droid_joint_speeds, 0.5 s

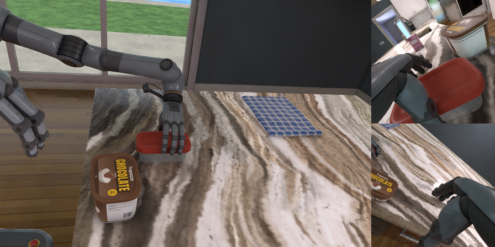R joints -1 81 47 106 -94 101 -171, 415 -409 344, 0 0 -100, 100 0 0, 96, tips 17 -13 122, 29 106 123, 6 107 125, -18 107 121. L joints 67 17 -33 41 97 -73 -60, 684 -17 51, -11 -31 -94, -15 94 -29, 96, tips 17 22 117, 30 -115 118, 6 -117 118, -19 -115 116. Torso joints 690. Camera 628 -775 613, 13 84 -53, 99 -7 12

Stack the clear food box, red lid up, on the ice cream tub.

[0.00, 0.00, 0.00, 0.00, 0.00, 0.00, 0.00, 0.00, 0.000, 0.000, 0.000, 0.000, 0.000, 0.000, 0.000, 0.000, 0.000, 0.000, 0.000, 0.000, 0.00, -0.01, 0.00, -0.02, 0.00, 0.00, -0.01, 0.00, 0.000, -0.015, 0.008, -0.003, 0.017, 0.010, 0.000, 0.019, 0.010, 0.003, 0.017, 0.008, 0.000]
